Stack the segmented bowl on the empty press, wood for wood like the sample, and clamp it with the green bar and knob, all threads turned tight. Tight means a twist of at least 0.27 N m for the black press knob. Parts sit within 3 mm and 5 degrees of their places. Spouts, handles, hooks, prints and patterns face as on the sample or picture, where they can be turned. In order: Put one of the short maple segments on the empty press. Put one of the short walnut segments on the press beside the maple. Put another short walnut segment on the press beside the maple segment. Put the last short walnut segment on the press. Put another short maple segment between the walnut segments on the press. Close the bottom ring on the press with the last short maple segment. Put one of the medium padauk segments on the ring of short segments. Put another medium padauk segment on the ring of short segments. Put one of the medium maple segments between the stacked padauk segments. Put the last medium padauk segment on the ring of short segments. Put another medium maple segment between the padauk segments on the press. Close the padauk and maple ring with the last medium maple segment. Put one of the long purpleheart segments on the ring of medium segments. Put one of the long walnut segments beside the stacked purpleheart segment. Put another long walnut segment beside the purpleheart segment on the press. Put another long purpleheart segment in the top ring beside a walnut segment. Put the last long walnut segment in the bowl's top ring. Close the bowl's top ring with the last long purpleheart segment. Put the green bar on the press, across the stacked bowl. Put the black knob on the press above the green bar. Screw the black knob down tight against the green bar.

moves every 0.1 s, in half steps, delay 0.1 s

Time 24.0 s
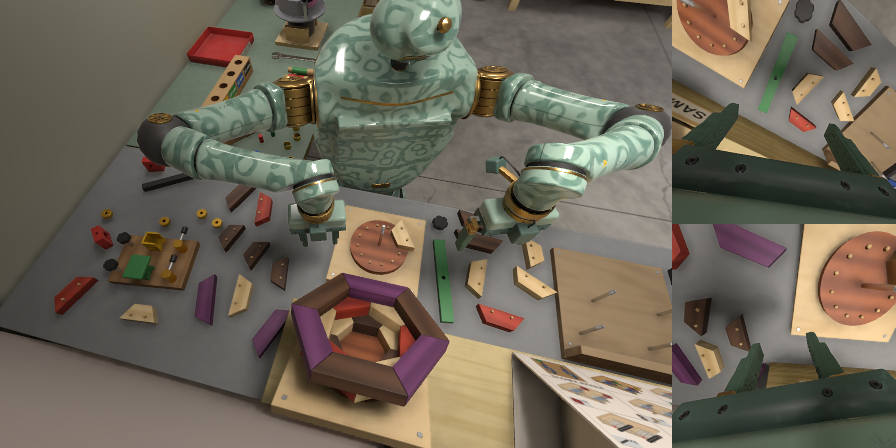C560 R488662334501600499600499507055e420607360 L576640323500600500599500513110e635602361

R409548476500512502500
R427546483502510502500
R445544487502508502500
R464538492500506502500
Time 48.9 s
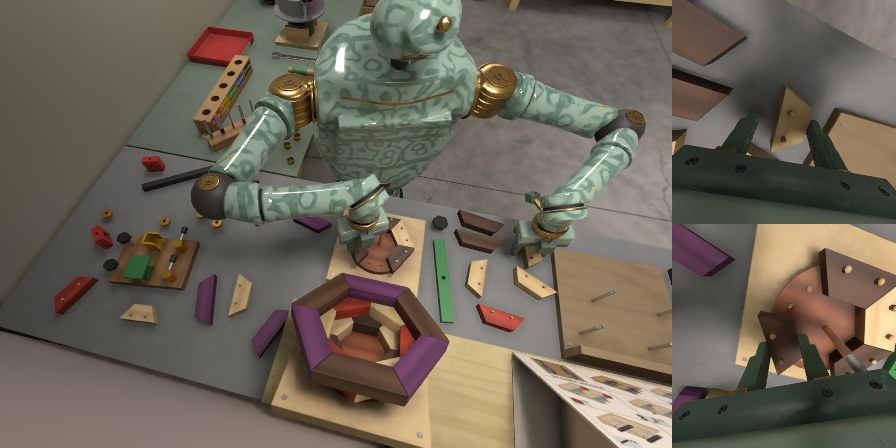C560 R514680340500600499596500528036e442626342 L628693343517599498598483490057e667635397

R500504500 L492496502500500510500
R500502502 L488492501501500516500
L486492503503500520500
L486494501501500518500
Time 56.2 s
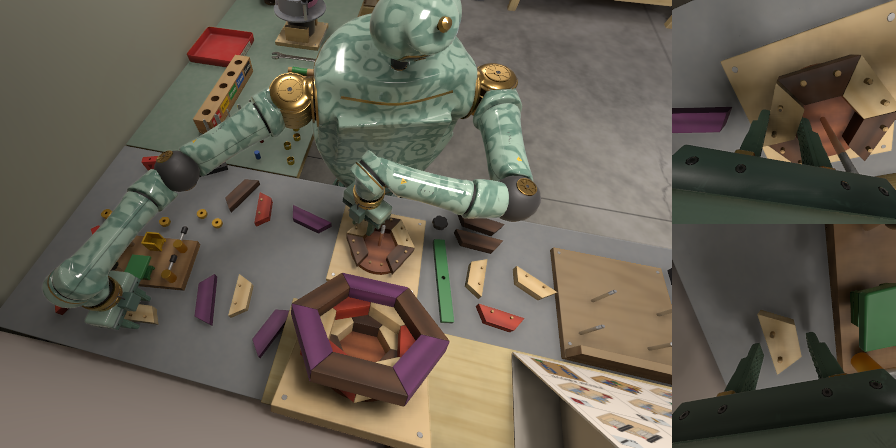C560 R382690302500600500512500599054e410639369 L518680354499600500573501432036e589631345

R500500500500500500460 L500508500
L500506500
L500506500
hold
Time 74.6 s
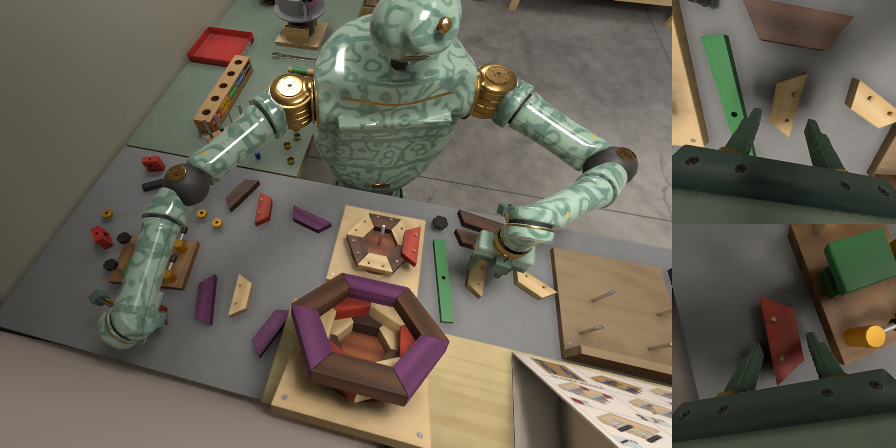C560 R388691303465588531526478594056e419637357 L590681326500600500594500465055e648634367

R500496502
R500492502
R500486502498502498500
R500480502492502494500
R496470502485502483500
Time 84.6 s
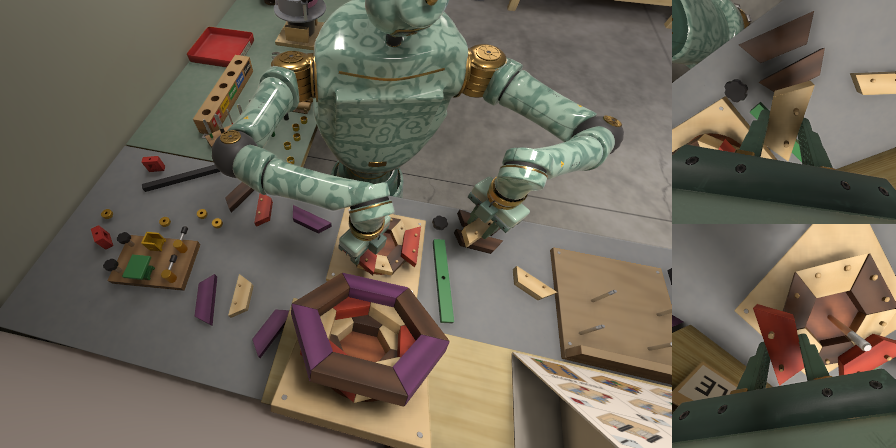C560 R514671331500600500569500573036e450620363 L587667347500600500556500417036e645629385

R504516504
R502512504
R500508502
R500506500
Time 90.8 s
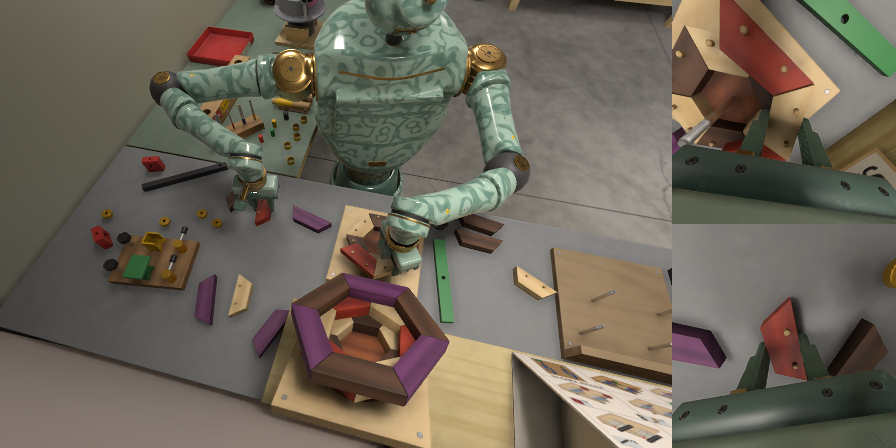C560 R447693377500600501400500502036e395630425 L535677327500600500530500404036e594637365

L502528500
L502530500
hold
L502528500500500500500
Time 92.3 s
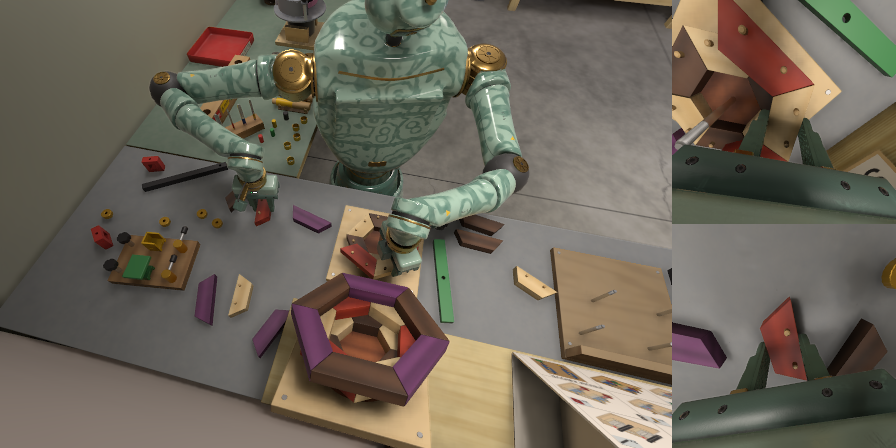C560 R447692377500600501400500502036e395631425 L535679327500600501529501404049e594639365

R520432499500514500500 L500484504
R538428496500522500500 L502478502
R554436490500528500500 L506466498500502500500
R567446487500534500500 L524444497500510500500
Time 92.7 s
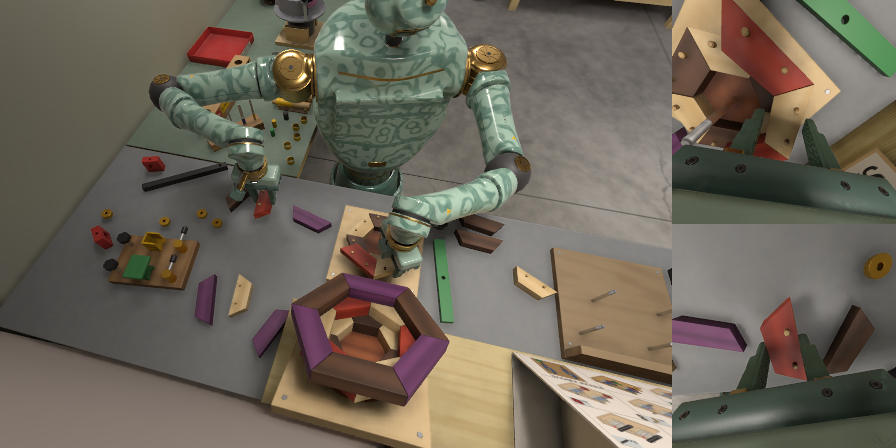C560 R452679376500600500401500512036e396631421 L535676327500600500529500404049e594637365

R575454487500536500500 L546426498500520500506
R581462488500538500500 L578436496500528500500
R583468486500538500500 L604458493500536500500
R585474486500538500500 L621480492500540500500
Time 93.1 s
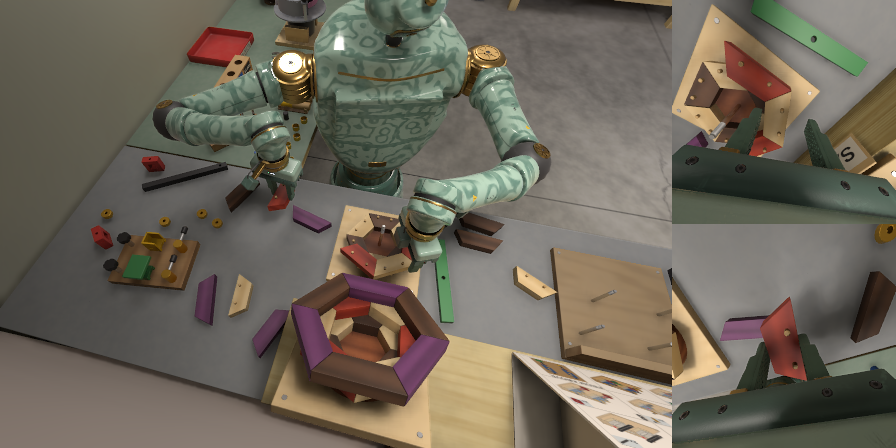C560 R467669373500600500407500537036e403633400 L545663326500600500516500401055e602628365

R585478486500538500500 L625496492500540500500e593500524
R585480486500538498500 L625508492500538498500e589506530
R587482486500538498500 L625514490500538498500e581516534
R587486486500538498500 L623520490500536500500e574520535
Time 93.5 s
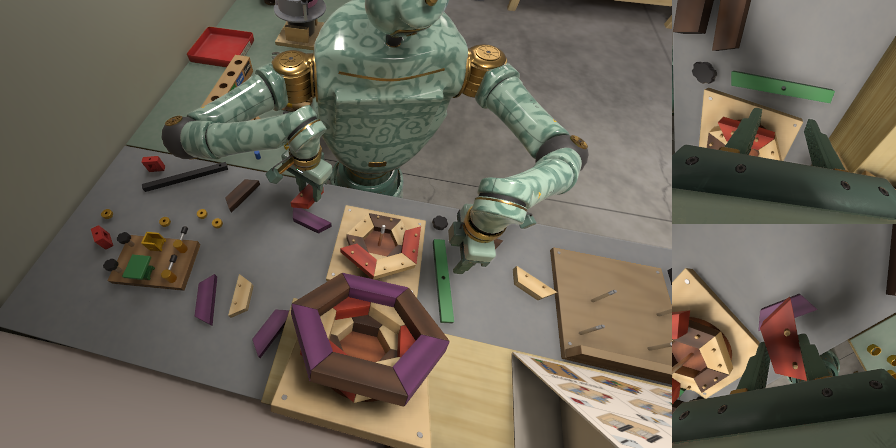C560 R483664370499600500419499559036e417628382 L567661325499600500491500400055e622629370

R587490486500538498500 L621524492500536500500
R585494488500538498500 L619528491500536498500
R583498488498538500500 L617532491500536498500e550526538
R577504488498536500500 L608536493498534500500
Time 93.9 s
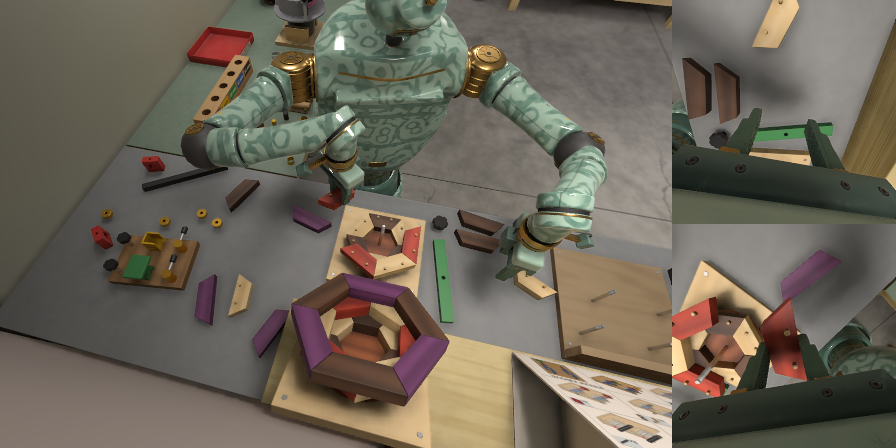C560 R504662366500600501442499582036e434621369 L597666322499600500460500408055e636635378

R571510489500534498500 L596536494498532500500
R554520490500528498500 L576540494500528498500
R538526494500522498500 L556538495500522498500
R522524497500514498500 L534534498498514498500
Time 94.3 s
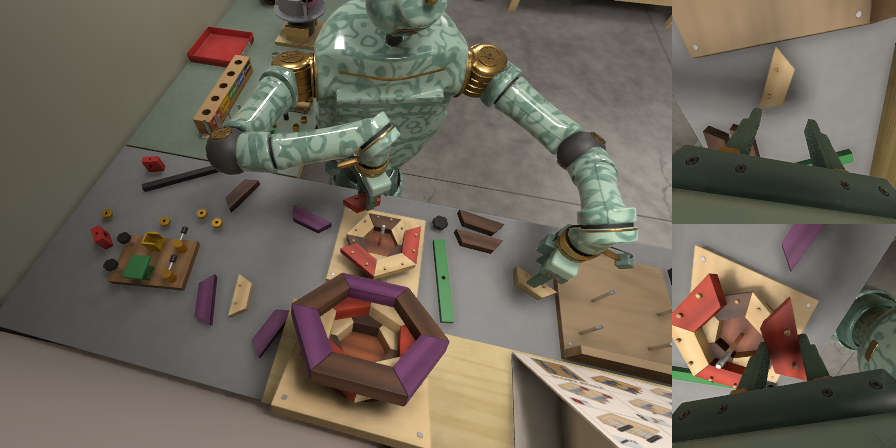C560 R519664364499600500464499593036e448618363 L618674321499600500440500420055e643641385

R510520500498508498500 L516526501498508500500
R502514502 L504516500
L500508500
R498500500
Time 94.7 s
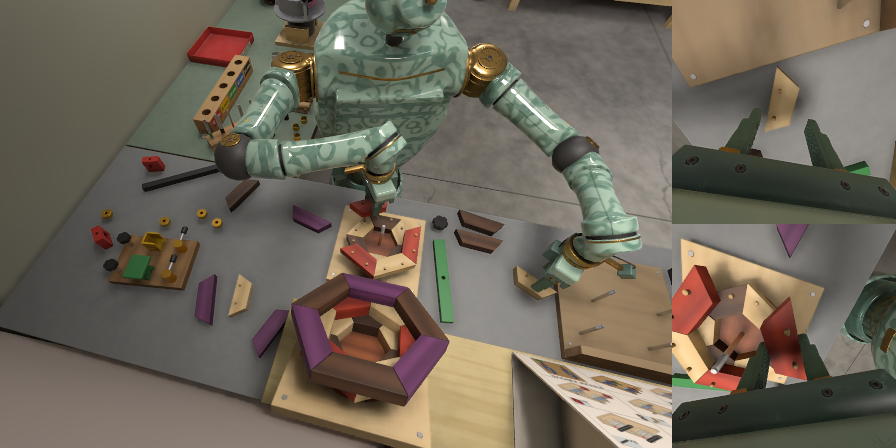C560 R522668363500600499471500596036e450621362 L623680321499600500434500425055e644646386

hold
hold
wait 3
R500498504
hold
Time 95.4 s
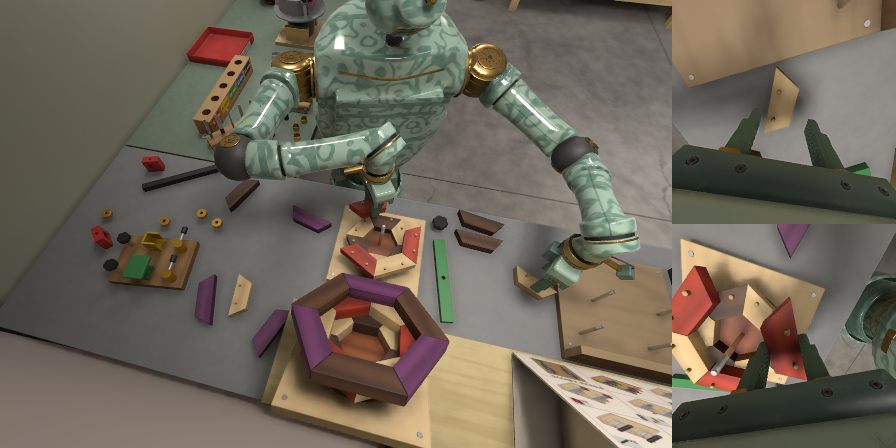C560 R522669363500600500471500596036e450621362 L623681321500600500434500425055e644646386

hold
hold
R500510500502500498500
R500520500
R500524498
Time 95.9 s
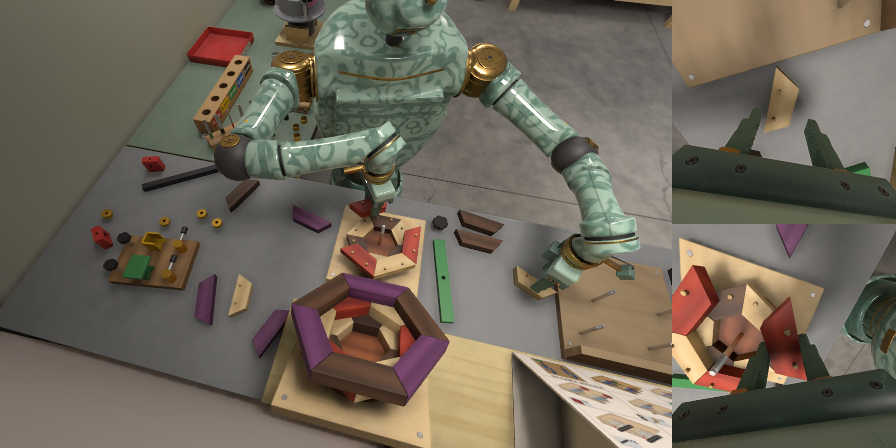C560 R522669363500600500471500596036e450622362 L623681321500600500434500425055e644646386

R502522498
R502516498
R500512500
R500508500
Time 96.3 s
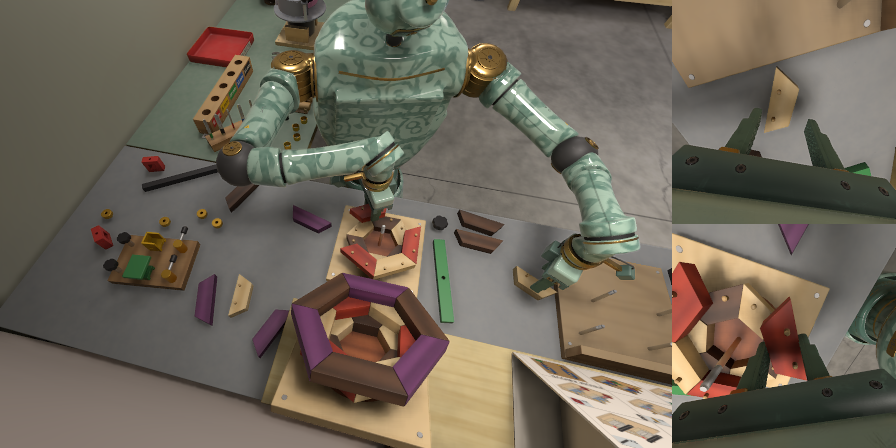C560 R522674363501600501471500596036e450626362 L623681321500600500434500425055e644646386

R500508500
R500510502
R500512502
R500516502
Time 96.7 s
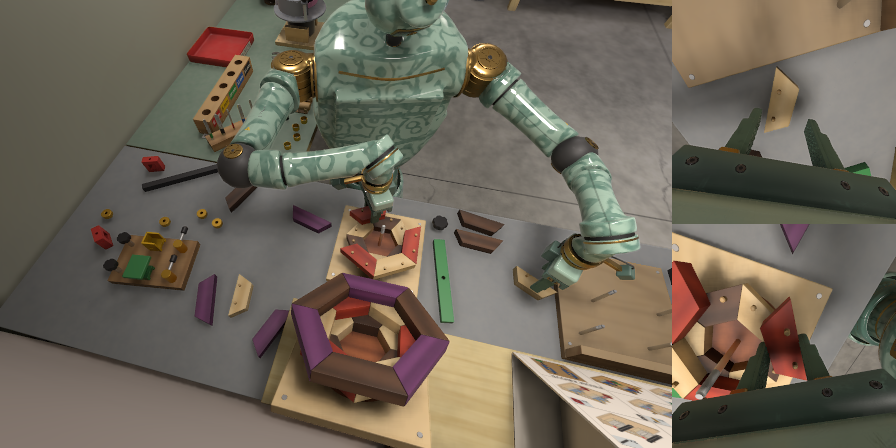C560 R522676362501600500471500596036e450627362 L623681321500600500434500425055e644646386

R500522502
R498524502
R498526502
R498528502504500498500
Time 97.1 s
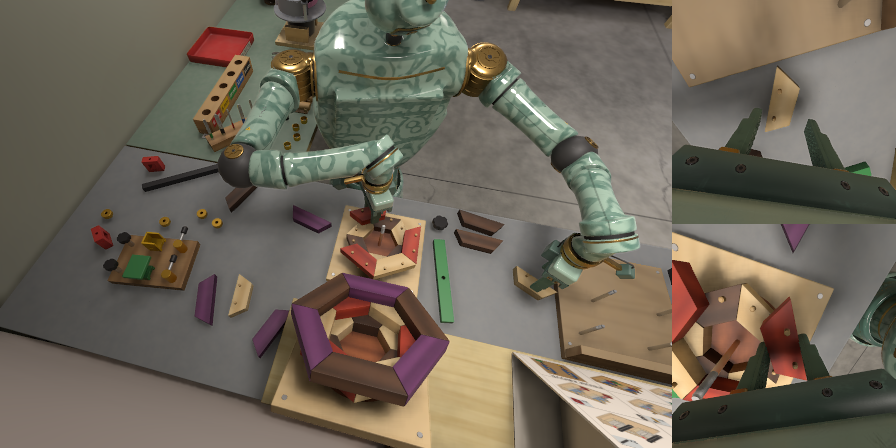C560 R522677363500600499471501596036e450628362 L623681321500600500434499425055e644646386

R498530502
hold
hold
hold
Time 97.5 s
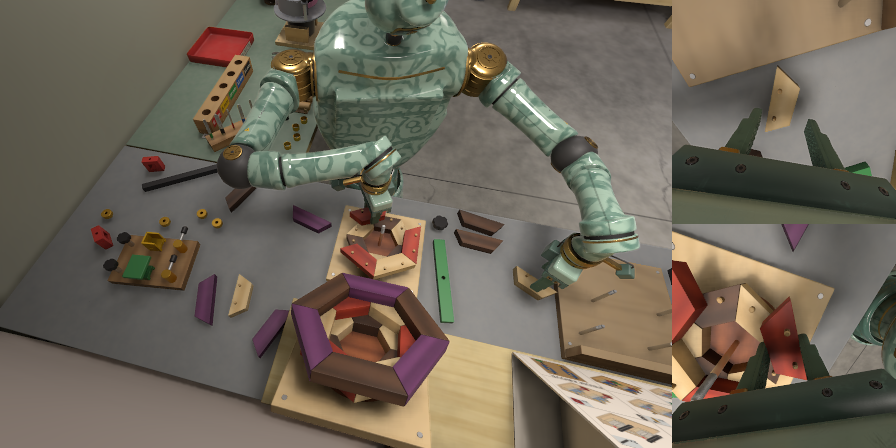C560 R522677363502600499471501596036e449629362 L623681321500600500434499425055e644646386

R500514500502500502513
R500502500
R500496500e500504500
R498486502
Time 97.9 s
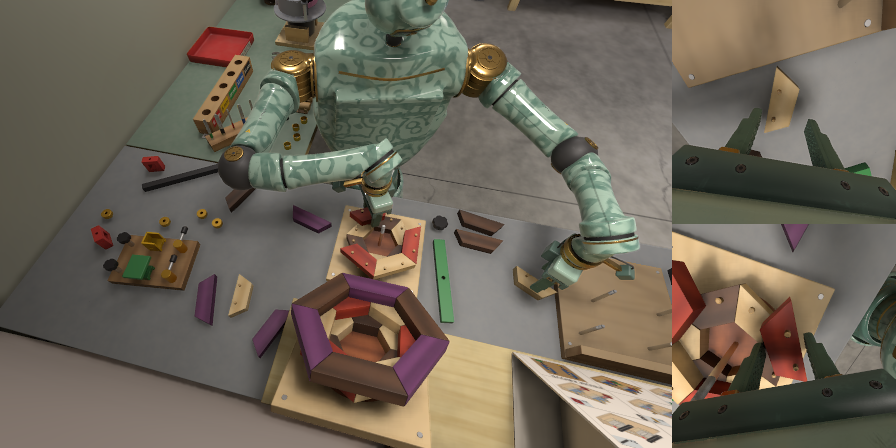C560 R522678362501600501471499596049e450629362 L623681320500600500434500425055e644646386

R496480502498502500500
R492468496498508500500
R475454485500524500500
R451446472500540500506
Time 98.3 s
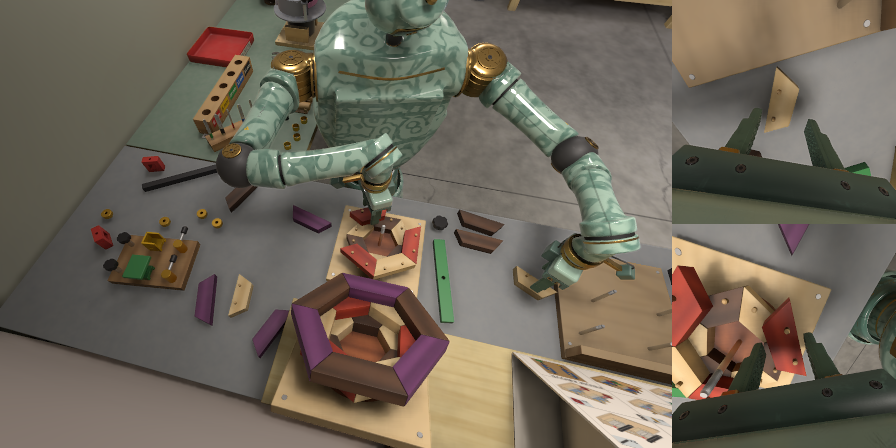C560 R521674362501600500473500596049e449626362 L623681321500600500434500425055e644646386

R430456457500554500500
R416472448500562502500
R408486444502564502500
R406494444500562502500
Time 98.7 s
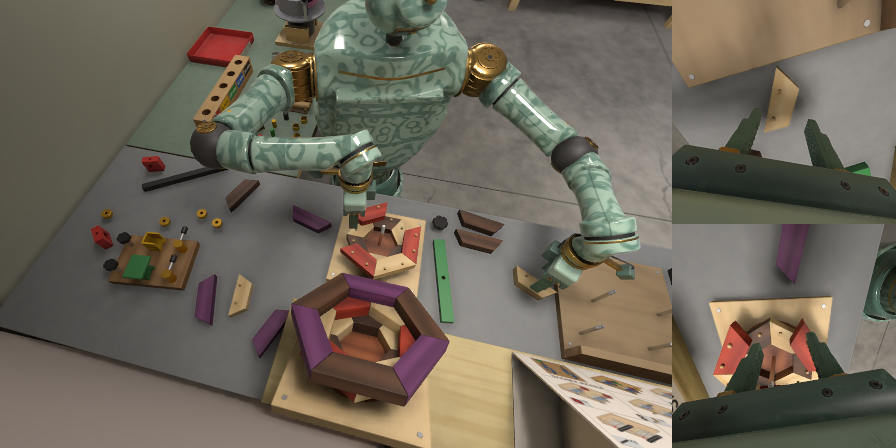C560 R510665355502600500505500600055e437617368 L623681321499600500434500425055e644646386

R406500444500560502500
R407504442500560502500
R405508442500560502500e459512530
R405510442500560502500
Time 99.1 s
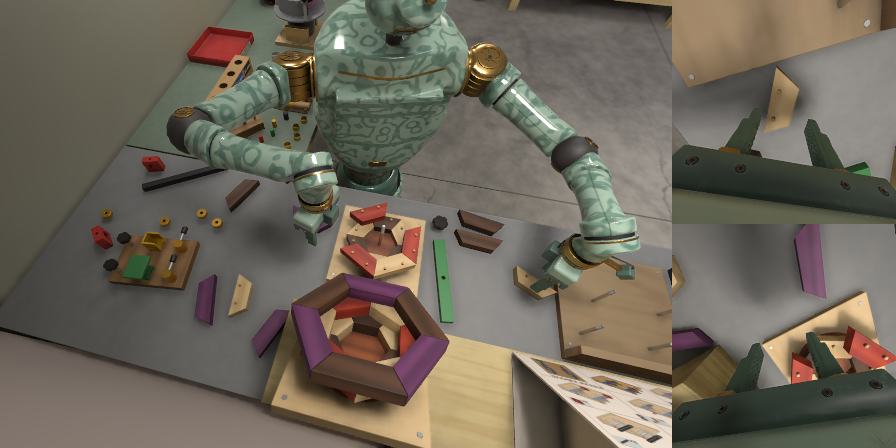C560 R487664341501600500554499584055e424616376 L623681321499600500434500425055e644646387

R405514442500560502500
R405516442498560502500
R406520444498560502500
R410522444500558502500
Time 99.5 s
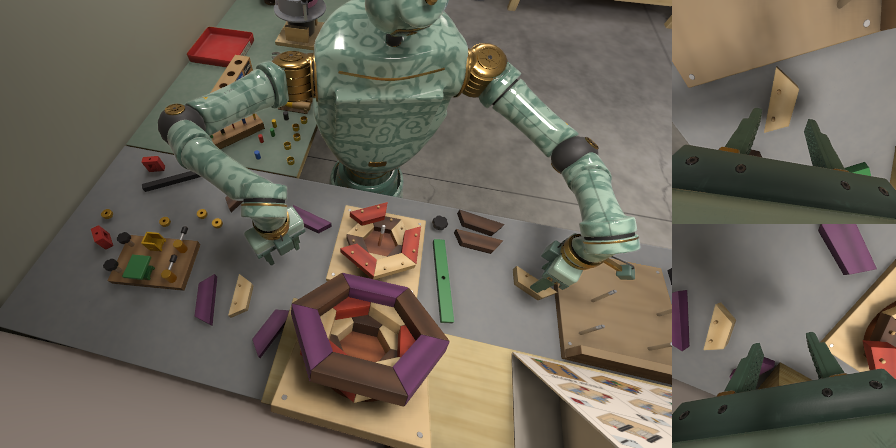C560 R466667328501600500586499551055e418619381 L623681321500600500434500425055e644646386

R416526448500556502500
R426528455498552502500
R442530463498544502500
R457532472500534502500
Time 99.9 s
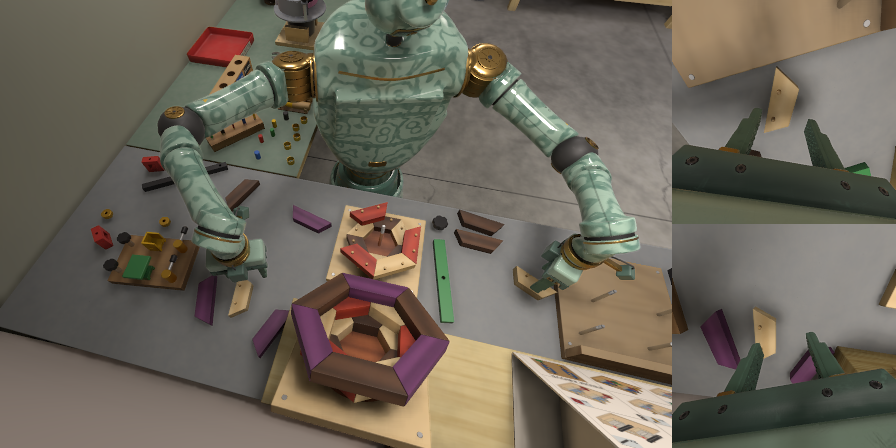C560 R448673317501600500599499511055e417621382 L623681321500600500434500425055e644646386

R475530483500524500500
R488526491498514500500
R496516498
R500508500500502502500
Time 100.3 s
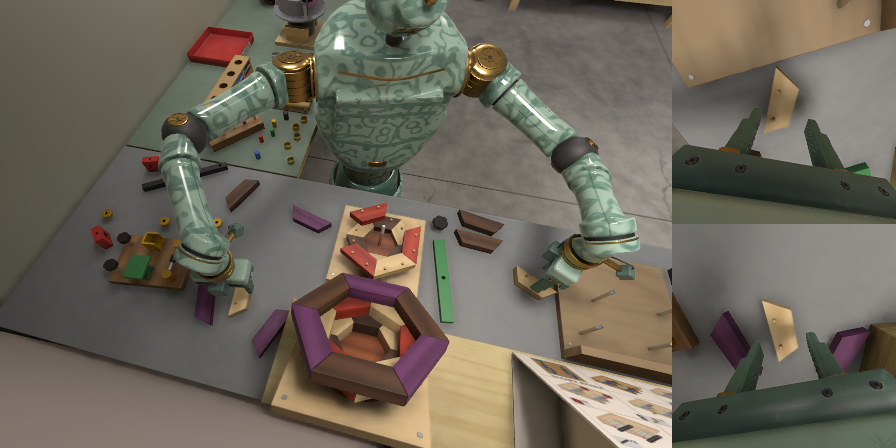C560 R441679313500600500600500492055e418624381 L623681321500600500434500425055e644646386

hold
hold
hold
R500510502
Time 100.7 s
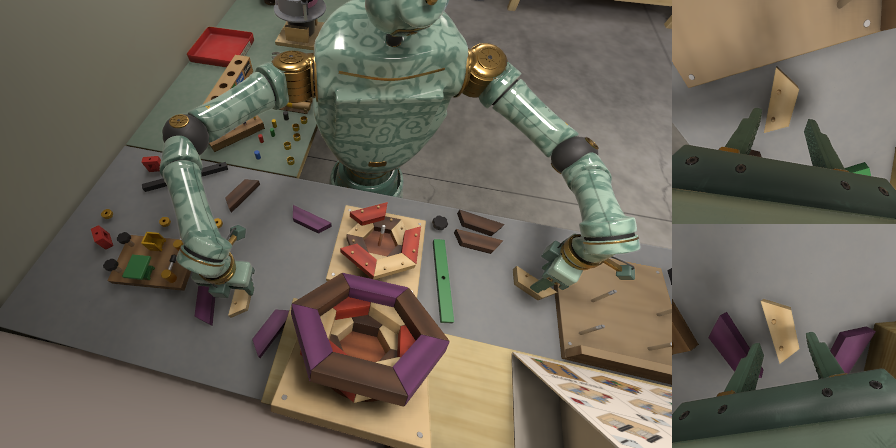C560 R441680313500600501600500491055e418624381 L623681321500600500434500425055e644646386

R500522502
R498534502
R498538502
R500536500
